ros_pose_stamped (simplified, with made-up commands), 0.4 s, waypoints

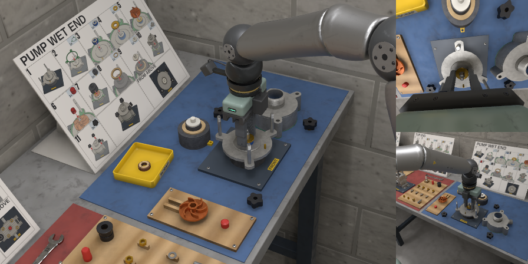R 506 -244 931, 0 0 -100, -1 -100 0, 30. Camera 71 607 1714, 43 -65 -62, -87 -49 -8
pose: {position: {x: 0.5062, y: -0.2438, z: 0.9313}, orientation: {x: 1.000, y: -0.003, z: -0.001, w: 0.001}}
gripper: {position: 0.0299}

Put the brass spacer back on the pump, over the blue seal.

pose: {position: {x: 0.5062, y: -0.2438, z: 0.9303}, orientation: {x: 1.000, y: -0.003, z: -0.001, w: 0.002}}
gripper: {position: 0.0429}
